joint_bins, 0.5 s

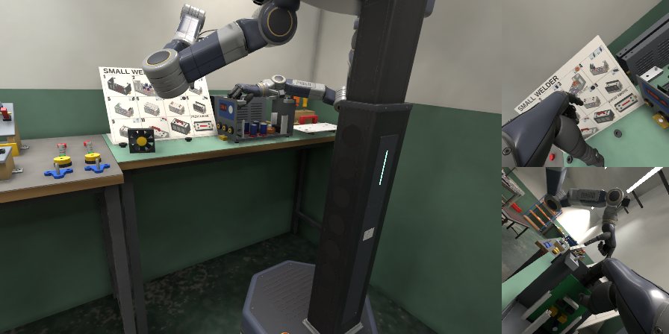R joints 32 45 -80 89 104 -39 -73, 442 116 955, 17 63 -76, -6 78 63, 9, tips 15 36 124, 25 61 126, 7 59 127, -10 43 56, -22 42 51. L joints 72 65 -65 114 56 -89 27, 465 302 1038, 0 0 -100, -100 1 0, 71, tips 15 11 123, 16 -105 123, 6 -44 74, -10 -41 66, -21 -40 59. Torso joints 596. Base. Camera -550 689 1104, 78 -53 -34, -55 -83 5

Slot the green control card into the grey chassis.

159 153 131 149 130 105 150 49 128 125 128 127 130 127 127 124 125 128 126 133 128 126 131 138 124 126 135 105 113 162 173 128 125 129 127 131 130 128 128 128 128 128 128 128 128 128 127 128 128 128
